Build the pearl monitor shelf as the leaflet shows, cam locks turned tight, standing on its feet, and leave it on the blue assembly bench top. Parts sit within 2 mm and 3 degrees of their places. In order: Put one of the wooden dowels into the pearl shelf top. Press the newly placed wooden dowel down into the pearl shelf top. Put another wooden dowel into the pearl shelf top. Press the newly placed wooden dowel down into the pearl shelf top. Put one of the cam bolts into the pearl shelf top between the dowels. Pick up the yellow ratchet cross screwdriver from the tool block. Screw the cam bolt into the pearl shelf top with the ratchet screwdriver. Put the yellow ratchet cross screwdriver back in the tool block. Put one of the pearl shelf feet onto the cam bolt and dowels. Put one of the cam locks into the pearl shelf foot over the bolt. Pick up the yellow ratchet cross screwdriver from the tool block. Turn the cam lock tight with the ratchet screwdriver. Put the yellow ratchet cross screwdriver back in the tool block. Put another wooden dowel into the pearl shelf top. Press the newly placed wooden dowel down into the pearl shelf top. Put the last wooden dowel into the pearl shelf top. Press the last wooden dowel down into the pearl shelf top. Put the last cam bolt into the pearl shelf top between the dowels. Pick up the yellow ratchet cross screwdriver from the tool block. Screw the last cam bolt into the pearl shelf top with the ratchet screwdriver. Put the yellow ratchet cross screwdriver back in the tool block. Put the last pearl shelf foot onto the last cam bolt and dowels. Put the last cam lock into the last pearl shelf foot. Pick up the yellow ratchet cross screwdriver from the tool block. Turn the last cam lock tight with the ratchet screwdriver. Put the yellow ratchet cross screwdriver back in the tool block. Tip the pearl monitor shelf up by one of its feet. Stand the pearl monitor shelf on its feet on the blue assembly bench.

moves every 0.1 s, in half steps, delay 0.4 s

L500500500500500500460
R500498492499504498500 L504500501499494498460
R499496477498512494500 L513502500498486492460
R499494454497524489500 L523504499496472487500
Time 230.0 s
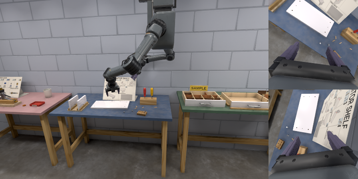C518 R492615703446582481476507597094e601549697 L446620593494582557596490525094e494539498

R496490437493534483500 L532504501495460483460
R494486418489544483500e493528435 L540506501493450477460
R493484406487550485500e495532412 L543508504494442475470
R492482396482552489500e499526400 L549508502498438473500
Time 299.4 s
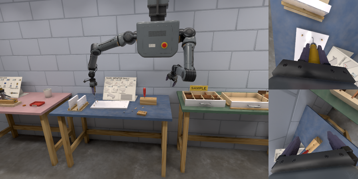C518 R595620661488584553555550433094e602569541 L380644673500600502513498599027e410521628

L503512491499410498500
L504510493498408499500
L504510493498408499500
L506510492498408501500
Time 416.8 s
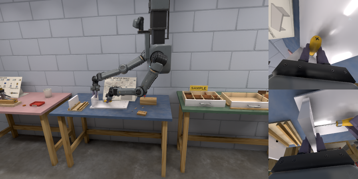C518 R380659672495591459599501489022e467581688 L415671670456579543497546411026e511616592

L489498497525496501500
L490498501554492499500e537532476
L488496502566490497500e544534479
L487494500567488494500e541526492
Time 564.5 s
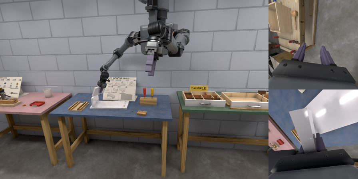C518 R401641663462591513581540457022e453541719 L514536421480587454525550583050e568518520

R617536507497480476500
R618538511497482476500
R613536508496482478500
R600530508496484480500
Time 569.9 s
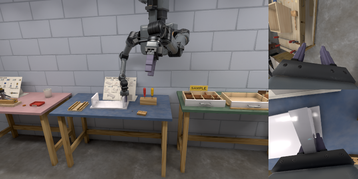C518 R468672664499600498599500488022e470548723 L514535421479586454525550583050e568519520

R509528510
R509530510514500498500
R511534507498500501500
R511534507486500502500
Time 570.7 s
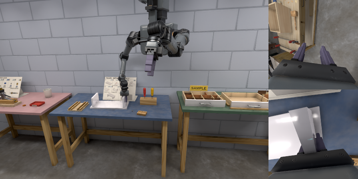C518 R468672664500600500599500488022e471550722 L514536421479586454525550583050e568518520

R511528507502500499500
R509528508514500498500
R509528510522500498500
R509528510522500498500
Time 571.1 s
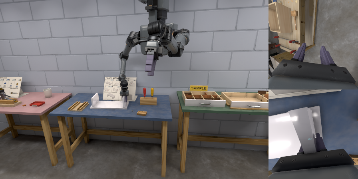C518 R468672664499600498599501489022e470549723 L514535421479586454525550583050e568518520

hold
R509530510516500497500
R509532510504500499500
R509532508498500501500
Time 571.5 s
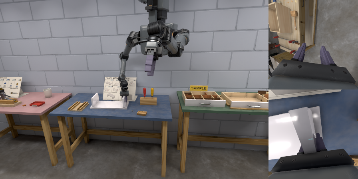C518 R468672664500600501599500488022e470550722 L514536422479587454525550583050e568518520

hold
hold
hold
R509532508496500501500
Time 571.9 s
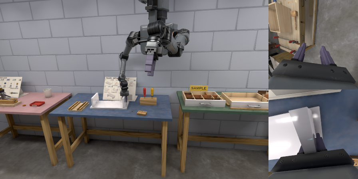C518 R468672664500600501599500488022e470550722 L514536421479586454525550583050e568518520

R510532505488500502500
R510530505478500502500
R508530506478500502500
R508528506482498501500
R509528508494500500500
R509528508510500499500
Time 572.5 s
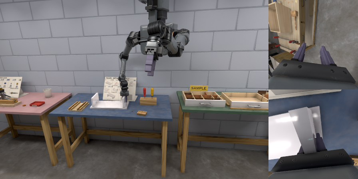C518 R468673664500600500599500488022e470549722 L514536421479586454525550583050e568518520

R509528510518500497500
R509526510522500498500
R509528510522500498500
R509528510520500498500
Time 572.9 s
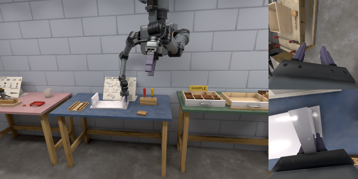C518 R468673664499600498599500489022e470549723 L514536421479586454525550583050e568518520

R509532508506500498500
R509534508492500500500
R508534506484500501500
R508532506478500502500
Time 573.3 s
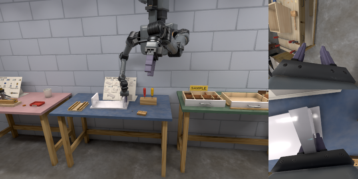C518 R468673665500600501599500488022e470550722 L514536422479587454525550583050e568518520

hold
R508530506
R509530508490500501500
R509528508500500500500
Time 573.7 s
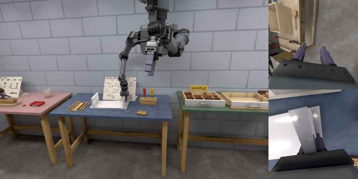C518 R468673664500600500599500489022e470549722 L514535421479586454525550583050e568518520

R509528508502500499500
R509528510
hold
hold
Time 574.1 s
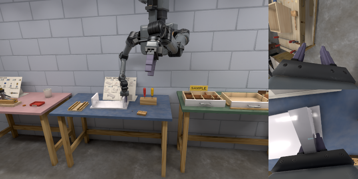C518 R468673664500600499599500489022e469549722 L514535421479586454525550583050e568518520

R504518507
R502510506502500499524
R499508504
hold
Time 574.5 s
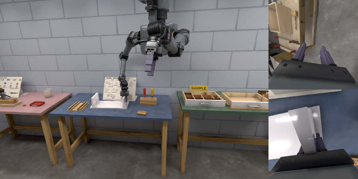C518 R468673664500600499599500489022e470549722 L514536421479586454525550583050e568518520

hold
hold
hold
R501504504
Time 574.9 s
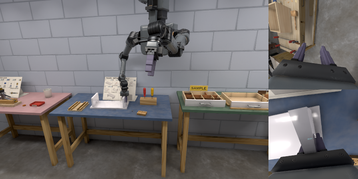C518 R468673664500600499599500489022e469549722 L514536421480586454525550583050e568518520

R501488504
R499464504
R498436501
R499418498500498500484
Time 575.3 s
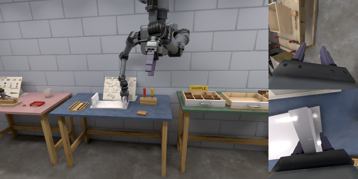C518 R468673664500600500599500488046e469549722 L514535421480586454525550583050e568518520

R501410496502490499500
R504414493502478499500
R507444481503458497500
R511476474503442497500
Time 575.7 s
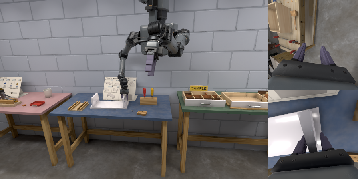C518 R468665665500600500599500489046e467544725 L514535421480586454525550583050e568518520

R514490464503434495500
R516494464505432494500
R515498460506434492500
R517502459507436489500
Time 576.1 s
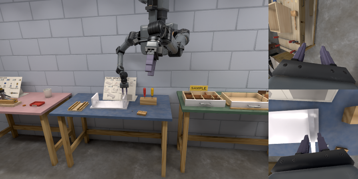C518 R469648663501600501600499507030e458534726 L514536422480587454525550583050e568518520

R518508457507436488500
R520510456506436486500
R520514456505436482500e492556425
R522518454506438479500e474542412
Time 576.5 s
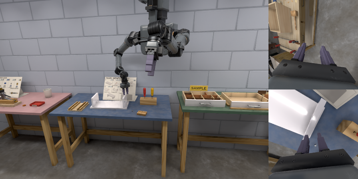C518 R472646655503600505584494554030e452541718 L514536421480586454525550583050e568518520

R520520456506440477500e464530402
R520522456505440475500e466524402
R520526461505440474500e470518400
R520528461503442470500e476512399
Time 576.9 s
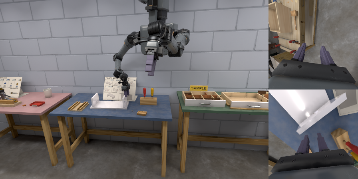C518 R477648645510599513546484587030e451554704 L514536421480586454525550583050e568518520

R518530461503444468500e482508399
R518530463502444464500e488504397
R517530468501446462500e494500395
R517530472501450460500e500498396
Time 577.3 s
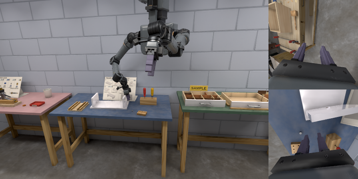C518 R481653636520595523498476597030e444559683 L514536421480586454525550583050e568518520

R514526477501458462500e507496406
R509520483498466467500e511496419
R505514490499474475500e513494438
R505510494499484484500e510494455
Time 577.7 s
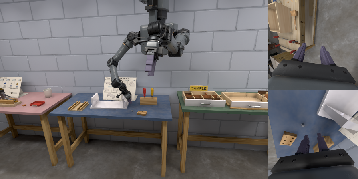C518 R485660628532588536452482586030e441561660 L514536421480586454525550583050e568518520

R503506497500492492500
hold
hold
R500500500
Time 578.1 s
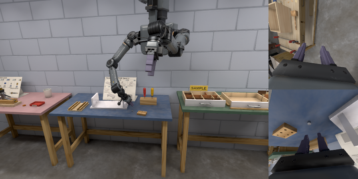C518 R487665624541578546428497569030e443560641 L514535421480586454525550583050e568518520

R502504499
R506518500
R511536503
R512548505
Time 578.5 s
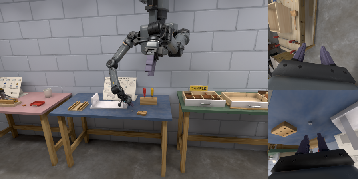C518 R488665624542577548425500566030e444559638 L514536421480586454525550583050e568518520

R508552506
R504542505
R504528505
hold
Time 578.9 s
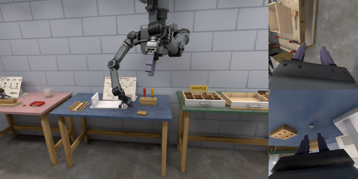C518 R489671624543577548425500566030e447561637 L514536421480586454525550583050e568518520

hold
R498500499
R499500498500500500470
hold
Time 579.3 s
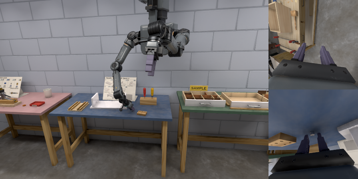C518 R490679625543577548425500566030e454565633 L514536421480586454525550583050e568518520

R500500500
hold
hold
hold
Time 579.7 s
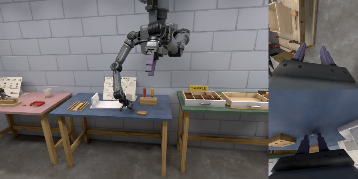C518 R490679625543577548425500566030e454565633 L514536421480586454525550583050e568518520

hold
hold
R500480500
R500456500501502502500
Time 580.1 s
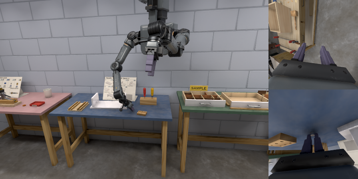C518 R490679625543577548425500566013e454565633 L514536421480586454525550583050e568518520

R496432501503512510500
R497414503505524517500
R494402502507538529500e427450562
R491396505507548538500e429440555
R487394506507556538500e433428547
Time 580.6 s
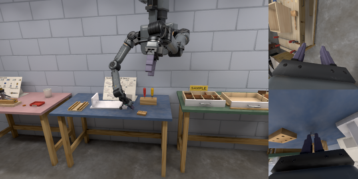C518 R490672625542578547426498568013e450563636 L514536421480586454525550583050e568518520

R486398510506560536500e439422539
R484402515508562533500e449430547
R481406520507564529500e463442557
R478414523506566525500e471444565
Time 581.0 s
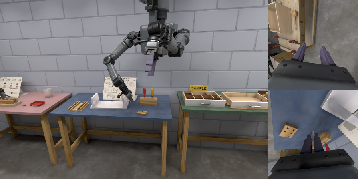C518 R489650626535585538453481586013e434553649 L514536421480586454525550583050e568518520

R476422524507566523500
R475430526508568519500
R473440529507568517500
R470452532506570513500
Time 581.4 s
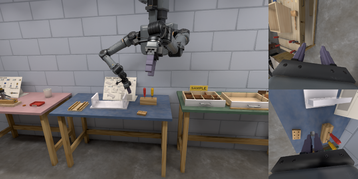C518 R484629629529592526504471596013e423537660 L514536421480586454525550583050e568518520

R470464532507570508500
R469474534508568506500
R469486534509568503500
R469500534508570500500
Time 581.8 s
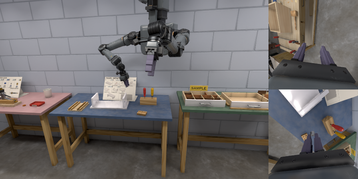C518 R479614635526595516555471579013e419525676 L514536421479586454525550583050e568518520

R470510534510570497500
R470522534513568494500
R472534533514566490500
R472546533517566487500
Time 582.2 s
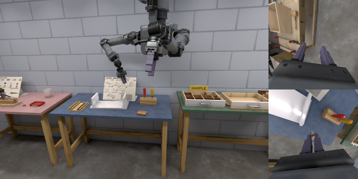C518 R472609643529595507588470537013e421511694 L514536421479586454525550583050e568518520

R472556533519566486500
R476566530520564484500
R479574529524562482500
R480582525527560479500
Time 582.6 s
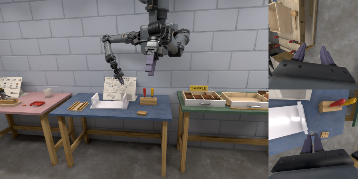C518 R466615650537593500592464485013e425501703 L514536421480586454525550583050e568518520

R482590522529558477500
R486596523532556476500
R489598520534554475500
R492600515538552474500
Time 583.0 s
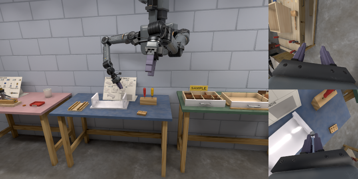C518 R460631657548588495567460438013e425505702 L514536421480586454525550583050e568518520

R493602511539548471500e523612430
R496592507536540475500e531610424
R497578505532532480500
R497560505525524484500
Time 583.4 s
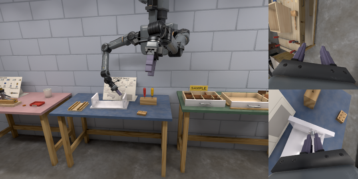C518 R457652662562578492526470408013e424523693 L514536421480586454525550583050e568518520

R499540502517516489500
R496520501509508495500
hold
R497500503501500502500
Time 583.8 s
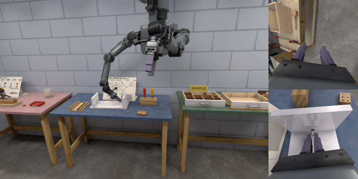C518 R457671663574566491494494400013e431547677 L514536421480586454525550583050e568518520

R498500501
hold
hold
hold
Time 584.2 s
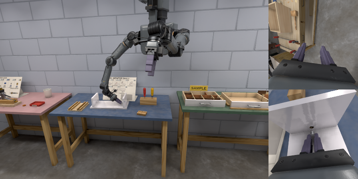C518 R457675663576564491489500401013e437556670 L514536421480586454525550583050e568518520

hold
R499500498
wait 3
R508500500
R516498499502500499500
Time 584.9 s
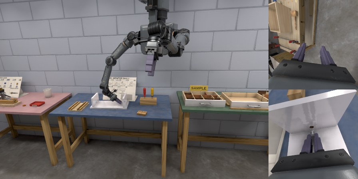C518 R457675663576564491489500401013e436555671 L514536421480586454525550583050e568518520

R519498501
R516500499
R513500500500502500500
R508500500
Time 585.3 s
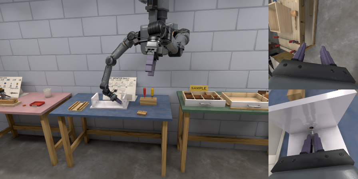C518 R458675663576564491489500401013e436555671 L514536421480586454525550583050e568518520

R504500501
R504502499
R504504499
R504504499
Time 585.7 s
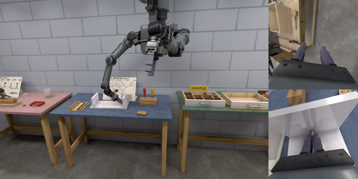C518 R461675663576564491488501401013e436554673 L514536421480586454525550583050e568518520

R508502498
R512502498
hold
R506502498
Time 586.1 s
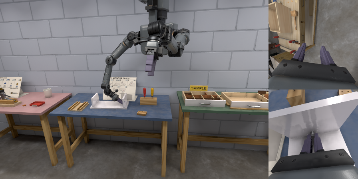C518 R462675663576564491488500401013e436555673 L514536421479586454525550583050e568518520

hold
hold
R504502499500500500510
R504502499500500500506
